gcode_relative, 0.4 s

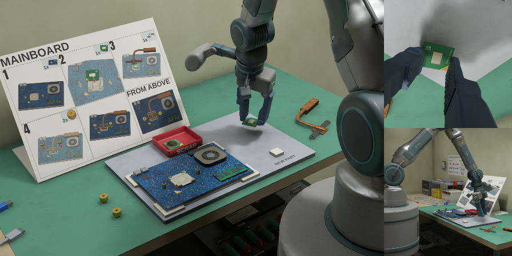R 585 23 58, 25 -3 -97, 68 72 15, 32. Camera -555 439 710, 85 -20 -49, -26 -96 -5

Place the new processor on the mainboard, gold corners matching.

G91 G1 X-22.4 Y26.1 Z15.0 A0.0 B0.2 C18.0 S26.4
